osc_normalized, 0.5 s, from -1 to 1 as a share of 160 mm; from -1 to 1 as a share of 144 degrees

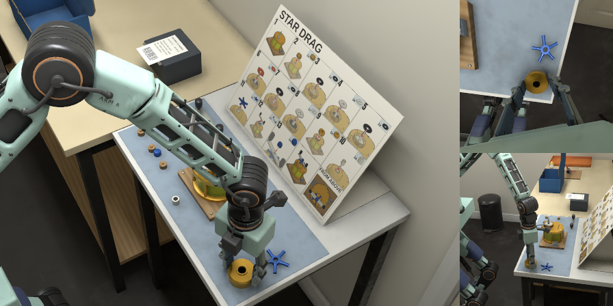R 489 -219 813, 0 1 -100, 33 -95 0, 56. Base. Camera 116 -679 1857, 38 52 -76, 81 -58 1

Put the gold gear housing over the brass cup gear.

[0.060, 0.205, 0.370, 0.000, 0.000, 0.000, 0.28, 0.000, 0.000, 0.000]
